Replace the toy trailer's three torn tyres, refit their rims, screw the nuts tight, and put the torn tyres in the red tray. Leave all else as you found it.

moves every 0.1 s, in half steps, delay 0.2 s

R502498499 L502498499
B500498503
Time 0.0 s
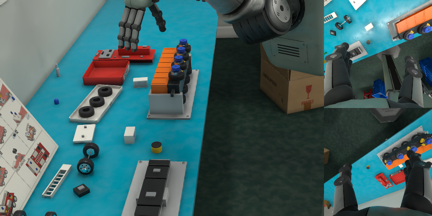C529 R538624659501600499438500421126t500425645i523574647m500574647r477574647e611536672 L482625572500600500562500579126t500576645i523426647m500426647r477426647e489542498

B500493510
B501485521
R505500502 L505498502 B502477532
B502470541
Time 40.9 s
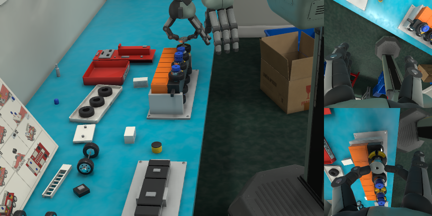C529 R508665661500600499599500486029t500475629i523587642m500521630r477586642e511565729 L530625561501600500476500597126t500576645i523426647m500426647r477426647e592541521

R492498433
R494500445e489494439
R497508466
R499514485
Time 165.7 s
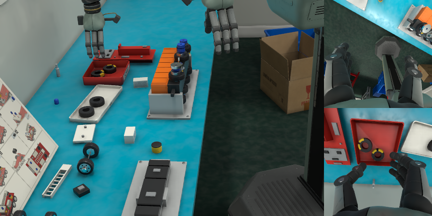C529 R430678679500600500500500400057t500462645i523535646m500537647r477535646e499587703 L530625560501600500476500597126t500576645i523426647m500426647r477426647e592542521

hold
hold
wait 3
R503500501
hold
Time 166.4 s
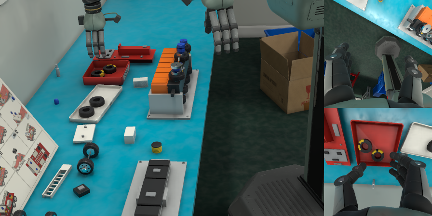C529 R430678679500600500500500400057t500462645i523535646m500537647r477535646e499587703 L530625560501600500476500597126t500576645i523426647m500426647r477426647e592542521

R503498501
hold
B502502505
B509508518
B517516536
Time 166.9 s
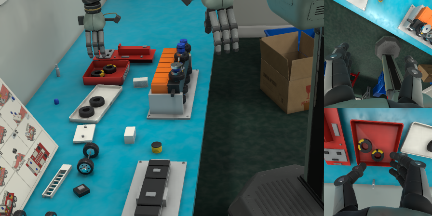C529 R430678678500600500500500400057t500462645i523535646m500537647r477535646e498587702 L530625560501600500476500597126t500576645i523426647m500426647r477426647e593542520

B524523550
B528527558
B528527558
B524524551
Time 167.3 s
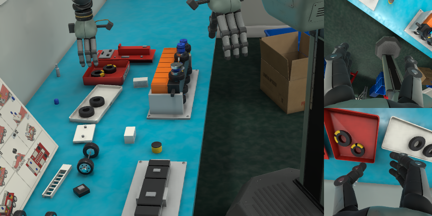C529 R421678647500600500512500401057t500462645i523535646m500537647r477535646e485587673 L534625542501600500465500594126t500576645i523426647m500426647r477426647e603542507

B517517537
B508508519
hold
hold
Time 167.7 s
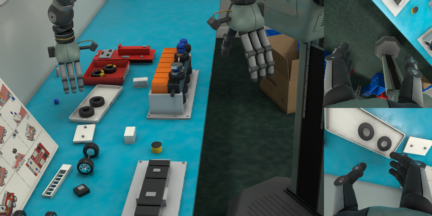C529 R416677607500600501525501403057t500462645i523536646m500537647r477535646e476587649 L543626518500600501452499588126t500576645i523426647m500426647r477426647e614542497

hold
hold
hold
hold
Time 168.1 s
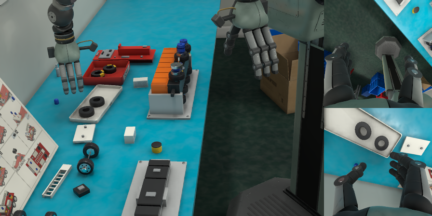C529 R417677610500600500525500403057t500462645i523536646m500537647r477535646e477587650 L543625521501600500453500588126t500576645i523426647m500426647r477426647e614542498

hold
hold
hold
R512500503500490500500
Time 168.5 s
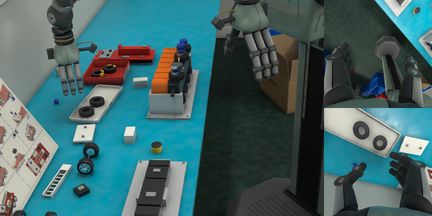C529 R417678608500600500525500403057t500462645i523536646m500537647r477535646e477587650 L543626519501600500452500588126t500576645i523426647m500426647r477426647e614542497

R523502502500478500500
R532510502500466500500
R537520502500460500500
R530534503500472500500
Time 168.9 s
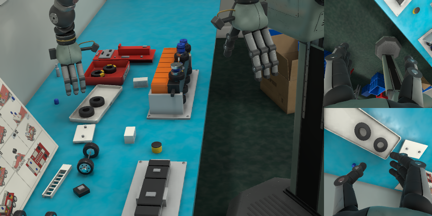C529 R419678609500600500536500407057t500462645i523536646m500537647r477535646e476585654 L543626519501600500452500588126t500576645i523426647m500426647r477426647e614542497

R519544502
R510544502
R504536500
R503524501
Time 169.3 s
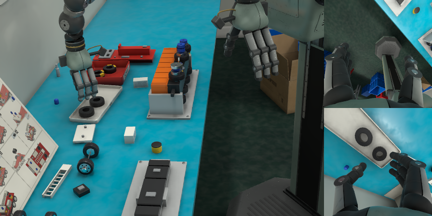C529 R425686609500600500551500414057t500462645i523536646m500537647r477535646e475589657 L543625520501600500452500588126t500576645i523426647m500426647r477426647e614542497

R503512501
hold
hold
hold
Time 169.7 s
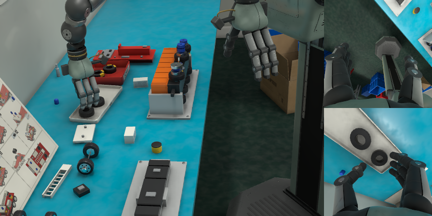C529 R425691609500600500551500414057t500462645i523536646m500537647r477535646e475591657 L543625520501600500452500588126t500576645i523426647m500426647r477426647e614542497

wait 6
R505510502
R510522502
R508530503
R505532502t500502500i500499501m500498500r500499501
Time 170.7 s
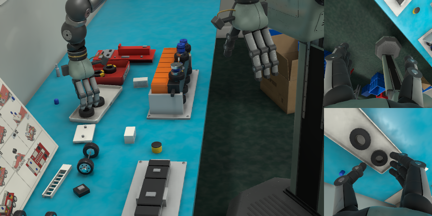C529 R425693609500600500550500414057t500462645i523536646m500537647r477535646e475592657 L543625520501600500452500588126t500576645i523426647m500426647r477426647e614542497

R503530501t500505500i500495501m500495500r500496501
R503520501m500494499r500495500
R503508501t500505500i500495500m500494500r500495500
Rt500501500i500499500m500499500r500499500
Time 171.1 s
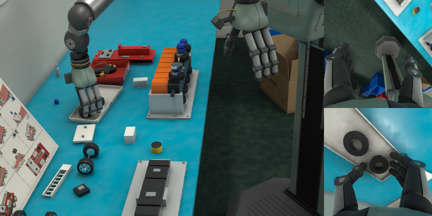C529 R426700609500600500550500414052t500464645i523533647m500534647r477533647e475596656 L543625520501600500452500588126t500576645i523426647m500426647r477426647e614542497

R501498502t500507498i500497499m500497499r500497499
Rt500513497i500494499m500493499r500495499
Rt500517496i500492498m500491498r500493498
Rt500514497m500490498r500493499
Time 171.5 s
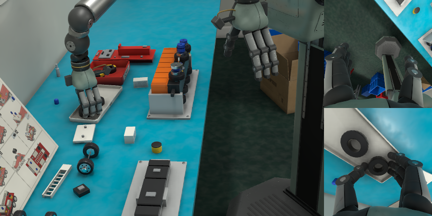C529 R426700609500600500550500414048t500467645i523530647m500533647r477530646e475596656 L543625520501600500452500588126t500576645i523426647m500426647r477426647e614542497

Rt500515496i500494499m500487497r500491498
Rm500486497r500490498
R503496501t500514497i500498500m500487498r500491499
R503488501t500512497
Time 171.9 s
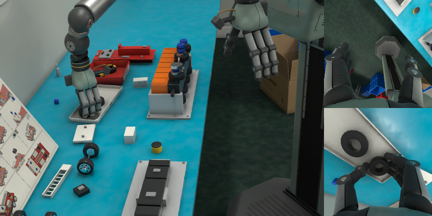C529 R426700609500600500551500414045t500470644i523521645m500533647r477529646e475596656 L543625520501600500452500588126t500576645i523426647m500426647r477426647e614542497

R503474501t500511498i500501501m500488498r500492499
R503454501t500510498i500502501m500490499r500493499
R502440504t500509498i500502500e503464501
R502434504t500508498i500502500m500491498r500494498e504460503
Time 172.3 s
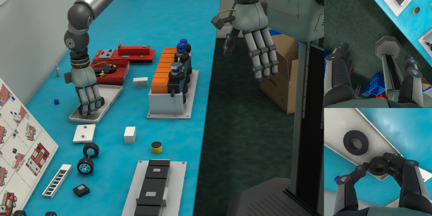C529 R426695609500600500551500414046t500470645i523522646m500533647r477529647e475593657 L543625520501600500452500588126t500576645i523426647m500426647r477426647e614542497

R503434501t500507499i500502500m500491498r500495499e505462502
R503446501
R503456501t500508498m500490498r500495499
R503470501t500510498
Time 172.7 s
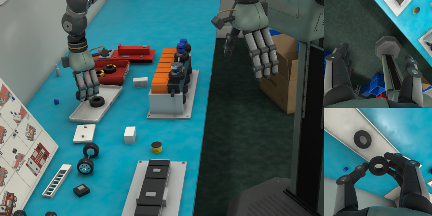C529 R426682609500600500551500414046t500469645i523524646m500532647r477529647e476585659 L543626520501600500452500588126t500576645i523426647m500426647r477426647e614542497

R501482502r500494499
R501492502
R503496501
hold
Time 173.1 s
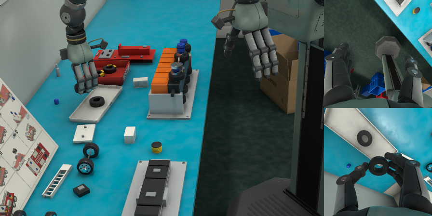C529 R426678609500600500550500414046t500469645i523524646m500532647r477529647e476583659 L543625520501600500452500588126t500576645i523426647m500426647r477426647e614542498

hold
B499500500
B491497501
B477491502
B464485502
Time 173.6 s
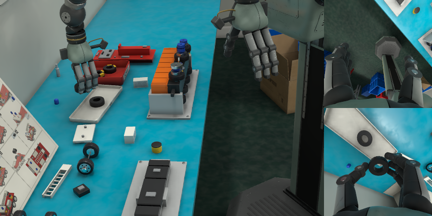C529 R426678609500600500551500414046t500469645i523524646m500532647r477529647e477582660 L543626520501600500452500588126t500576645i523426647m500426647r477426647e615542498

B456482502
B455482502
B462485502
B476490502
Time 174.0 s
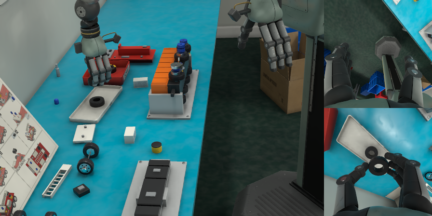C529 R439677624500600500551500414046t500469645i523524646m500532647r477529647e489582675 L557625536500600500452500588126t500576645i523426647m500426647r477426647e628542513

hold
hold
hold
hold
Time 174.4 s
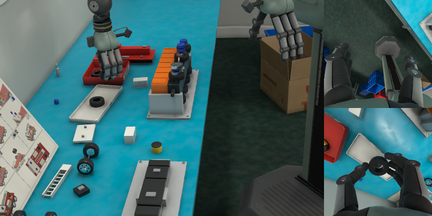C529 R443678628500600500551500414046t500469645i523524646m500532647r477529647e493583678 L561626540501600500451500587126t500576645i523426647m500426647r477426647e631542518

hold
hold
hold
hold
